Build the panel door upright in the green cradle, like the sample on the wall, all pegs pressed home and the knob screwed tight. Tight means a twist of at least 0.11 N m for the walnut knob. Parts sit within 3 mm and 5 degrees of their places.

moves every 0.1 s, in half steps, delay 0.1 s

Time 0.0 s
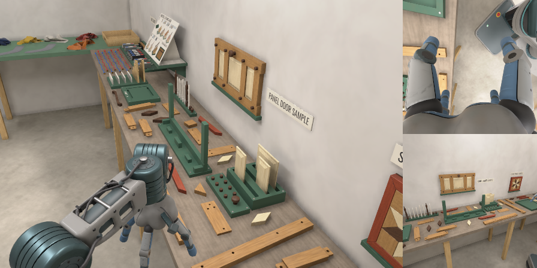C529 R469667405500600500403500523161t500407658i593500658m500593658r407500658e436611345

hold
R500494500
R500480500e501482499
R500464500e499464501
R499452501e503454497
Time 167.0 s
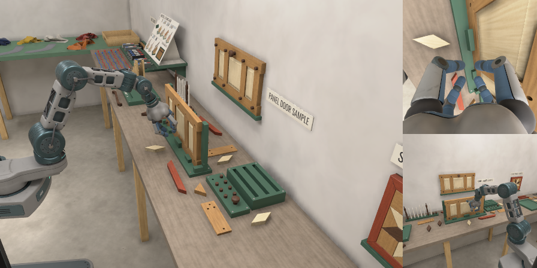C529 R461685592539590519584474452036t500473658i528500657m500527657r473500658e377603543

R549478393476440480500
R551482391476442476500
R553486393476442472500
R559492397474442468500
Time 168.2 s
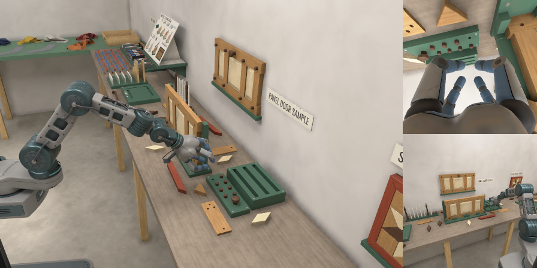C529 R505688533571564530526438574036t500473658i528500657m500527657r473500658e397611506

R536560496490492484500
R522554506
R514546510
R508532506
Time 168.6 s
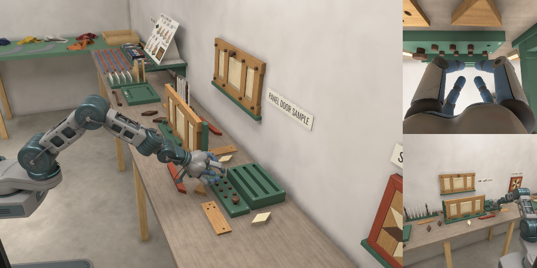C529 R514700530576557531511442581036t500473658i528500657m500527657r473500658e407621504

R504514504
hold
hold
hold
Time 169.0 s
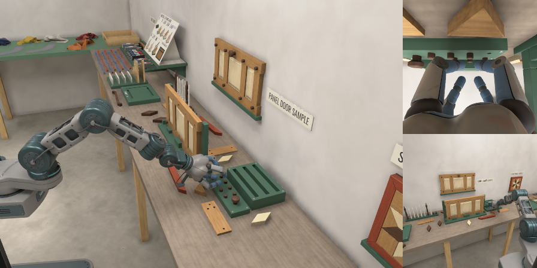C529 R515704531576557530511442581036t500473658i528500657m500527657r473500658e409624505

R498512500
R498522500
R498526500
R500520498
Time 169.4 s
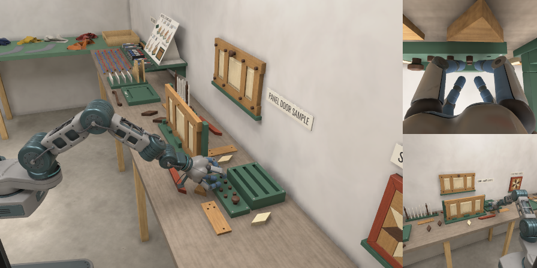C529 R515707531576557530511442581036t500473658i528500657m500527657r473500658e409625505

R500510498
hold
R500506500t500499500i501500501
hold
Rt500504500i496500501m500495500r505500500
Ri491500501m500490501
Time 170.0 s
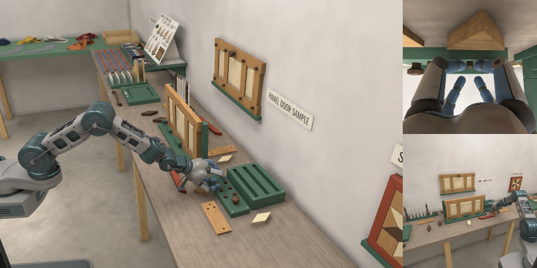C529 R515709531576557530511442581035t500474657i526500657m500527657r473500658e410627505

Ri496500501m500494501r505500500
Rt500504501i495500500m500495500r506500500
Rt500499501i501500500m500497500r505500500
Rt500504498i490500496m500491496r507500497
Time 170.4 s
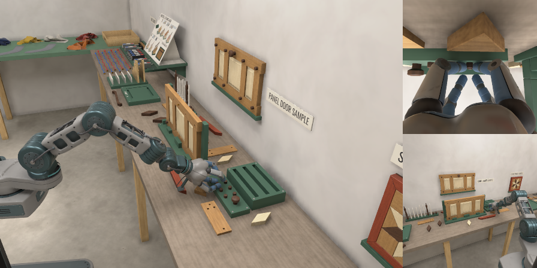C529 R515709531576557530511442581023t500478658i521500658m500520658r479500658e410627505

Rt500509494i482500491m500483491r514500492
Rt500514492i475500486m500478487r519500488
Rt500511495i481500490m500487493r512500493
Rt500505498i489500495m500498499r502500499
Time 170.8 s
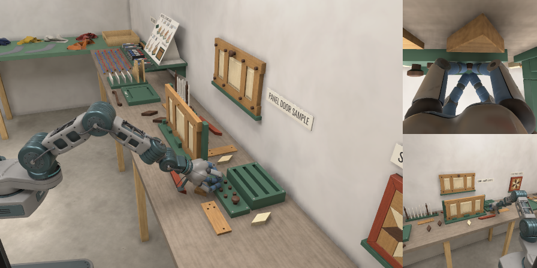C529 R515710531576557530511442581009t500480656i518500657m500508652r489500653e410627505

R500498500t500504499i492500497m500501501r499500501
R500486500i492500496
R500474500t500505498
R500468500m500499499r501500499
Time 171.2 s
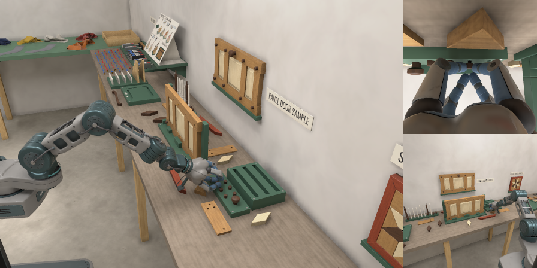C529 R515708531576557530511442581012t500479657i518500657m500510654r487500654e410626505

R498464500
R494462502506506506500
R486460506514514510500
R472466516526526520500
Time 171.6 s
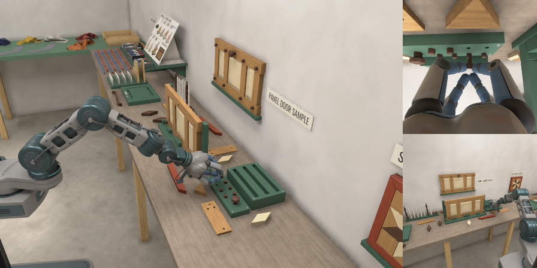C529 R514700531576558530515440578012t500479657i518500657m500510653r487500654e407622505

R456474524538540530500t500506497i490499496m500498499r502500499
R444486531546550537500t500508496i488499494m500496497r505500497
R436500537550558541500t500509496i486499493m500494497r507500497
R430510543550562543500t500510495i483499491m500492495r509500495
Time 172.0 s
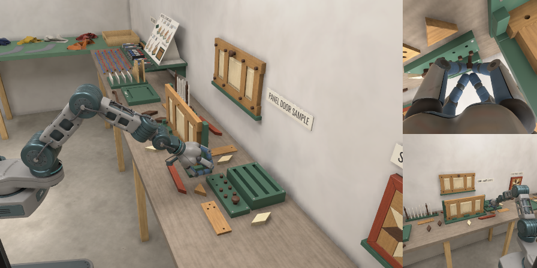C529 R504696537570567525551429548011t500479656i518500657m500509653r487500653e400613510

R423518551550566541500t500511494i481499490m500490494r510500494
R421522565548568539500t500513494i480499489m500489493r511500493
R421524579546566537500i480499489
R425524591544564532500i480499489m500490494
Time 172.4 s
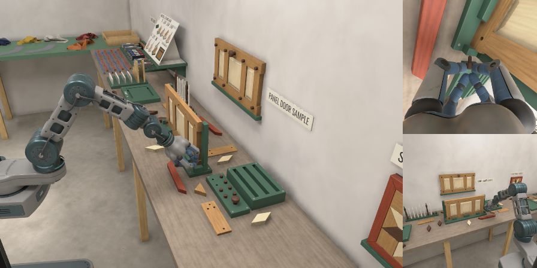C529 R487700549560578520580441490009t500480656i518500657m500508652r489500653e392607521

R431524599542564528500t500512494i480499489
R437520605538562524500
R439516607536560520500i480499489
R439514607536558518500i480499489
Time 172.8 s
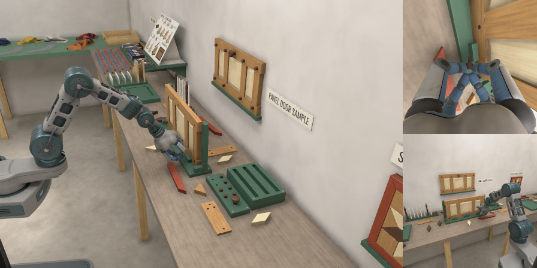C529 R472704571553583519572468439009t500480656i518500657m500508652r489500652e386606535

R439512605536556516500i480499489
R441512605536556514500i480499489
R441510607536558514500i480498489
R439508609538558514500i480498489
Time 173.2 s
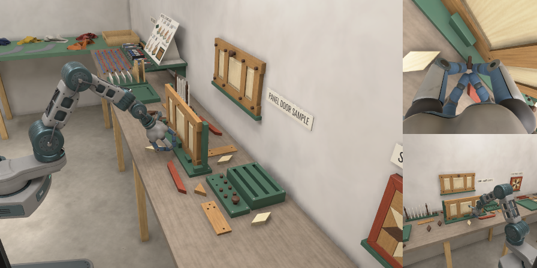C529 R459707594551584519542495409009t500480656i518500657m500508652r489500652e379606551

R441508607540560512500i480498489
R447508605540562512500i480498489
R453510605540562510500i480498489
R475514594536552508500i480498489
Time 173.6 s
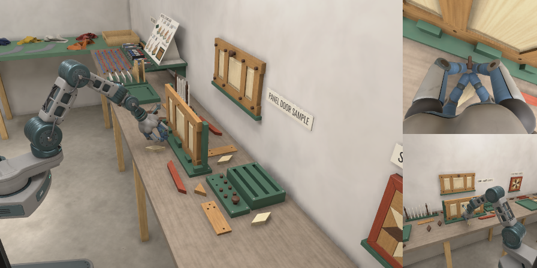C529 R447709617551583520497525403009t500480656i518500657m500508652r489500652e372609566

R501514574528540506500i480498489
R525508546516524504500i480498489
R534502524i480498489
R522500508t500510495i484498491m500493496r508500496
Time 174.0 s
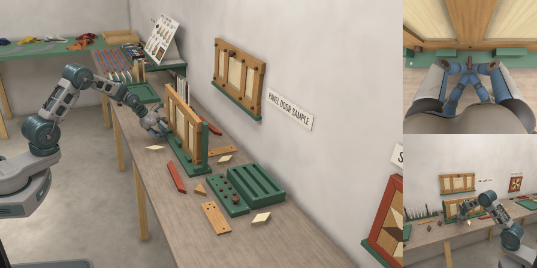C529 R448711631553582521472540413009t500480656i518500657m500508652r489500652e370615577

Rt500506498i490498496m500499500r501500500
R500498500t500504499i493498497m500501501r499500501
Ri493497496
Rt500506498i492497496
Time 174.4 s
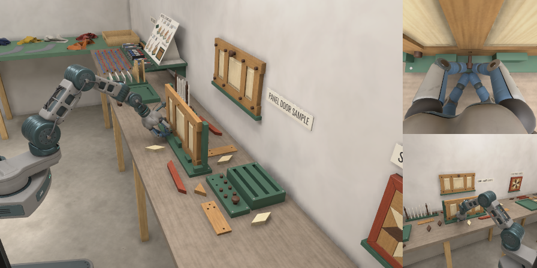C529 R450711632553582521473540413012t500479657i518500657m500509653r487500654e372617578

R504500498500496500500i492497496
R508500498500492498500i492497496
R510498500500492498500i492497496
R510498502i492497496
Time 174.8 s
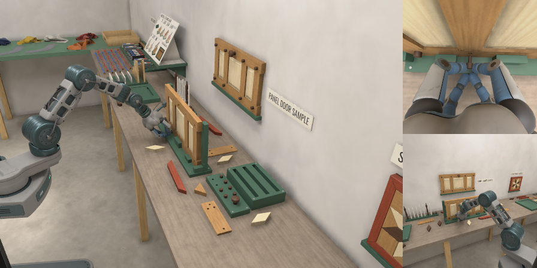C529 R451711632553582523476540412012t500479657i519500657m500509653r487500654e373617577

R508500504i492497496
R508500502i492497496
Ri492497496
R502500500i492497496
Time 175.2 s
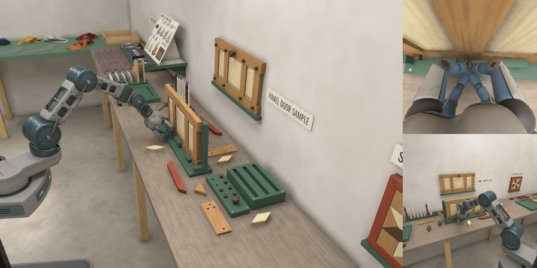C529 R453711632553582524477540411012t500479657i519500657m500509653r487500654e374618577

Ri492497497
Ri492497497
Ri492497497
R506500502i492497496
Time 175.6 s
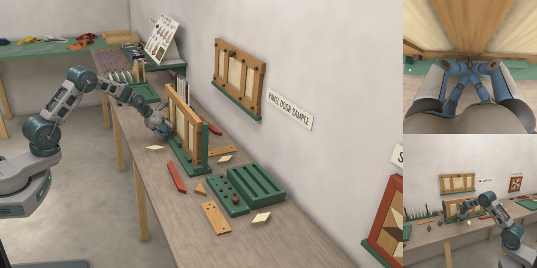C529 R453711632553581524477540411012t500479657i519500657m500509653r487500654e374618577

R510500504i492497496
R514500504t500506497i492497496
R516498506t499507496i490497495m500497498r504500497
Rt499508496i487497494m500495497r506500497
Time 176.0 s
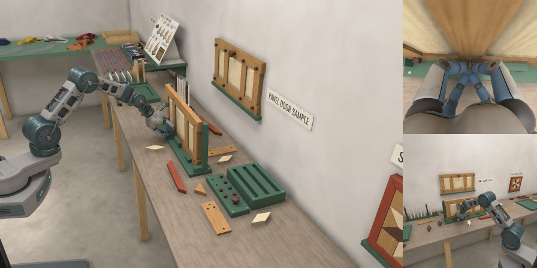C529 R455711633553582523477540411011t500479656i519500657m500509653r487500654e375619577

R506498502t499509496i485497493m500493496r508500496
Rt499511495i484497492m500491495r509500495
Rt499512494i482497491m500490494r511500494
Rt500510495i486497493m500492495r509500495
R500500498t500503499i495499498m500498499r503500499
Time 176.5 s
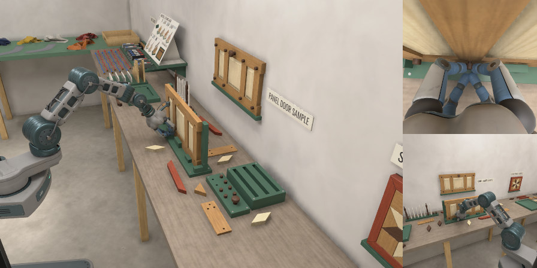C529 R455711633553582523477540411009t500480656i517500656m500507652r488500653e376620577

R494500496t500499500i501500500m500502500r498500500
R488500494t500497500i503500500m500504500r496500500
R484500494t500497500i504500500m500504500r496500500
R484498494i502500499
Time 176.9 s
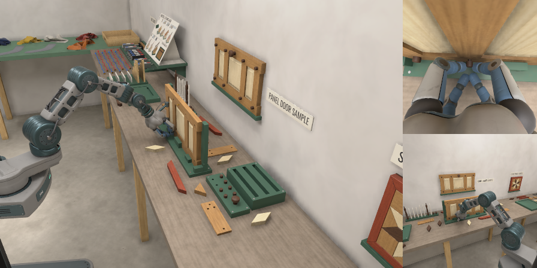C529 R454711632553581524477540411015t500477656i520500657m500510653r485500654e375619577

R486498494i504500500m500508502r495500501
Ri504500500m500511503r493500502
Rt500499501m500511504r492500503
Rm500508503r494500503
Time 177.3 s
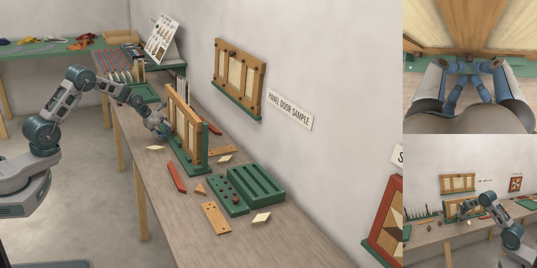C529 R452711632553581524477541412025t500475656i524500657m500519655r480500655e373617576

Rt500499501i502500501m500505502r496500502
R500500500t500504500i496500500m500498501r502500501
R502498502
R502498502500504502500t500505500i495500500r504500500
R504496502t500504500i496500500m500496500r504500500
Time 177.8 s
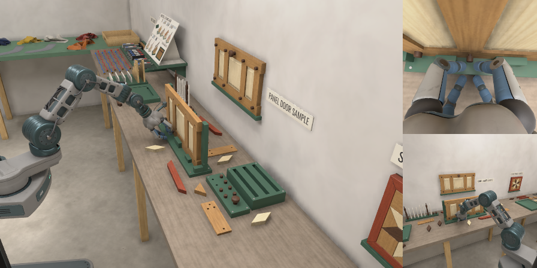C529 R452711632553581524477540411027t500477657i523500657m500523657r477500657e374617576

R504496504500504500500t500504500i496500500m500496500r504500500
R504496502500504500500t500505500i495500500m500495500r504500500
R504498504500504500500t500505500m500495500r504500500
R508498504t500505500i496500500m500495500r504500500
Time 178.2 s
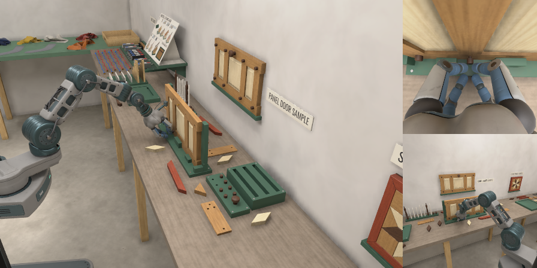C529 R453710632553582522474540412017t500482657i519500657m500518657r481500657e373618577

R512498504t500505500i495500500m500495500r504500500
R514500504t500505500m500495500r504500500
R516500506502500500500t500505500i496500500m500495500r505500500
R520498506t500505500i497500501m500495500
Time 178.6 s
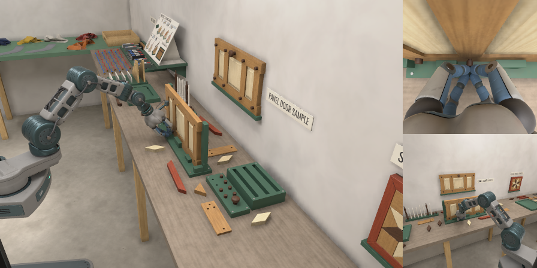C529 R454710633553582521473540412006t500488657i513500657m500513657r486500657e374619578

R522498508t500505500i497500501m500494500r505500500
R522498508i496500500r506500499
R528500512i494500500r507500499
R532500514t500510495i489500495m500487493r512500494
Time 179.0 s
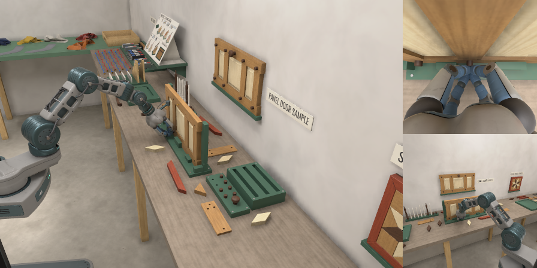C529 R455710633552583521472540412002t500490659i511500658m500511659r487500659e376621578

R536500516t500523486i471500480m500468477r531500479
R538500516t500534475i457500462m500453459r545500460
Rt500536471i453500456m500451453r547500455
Rt500536471
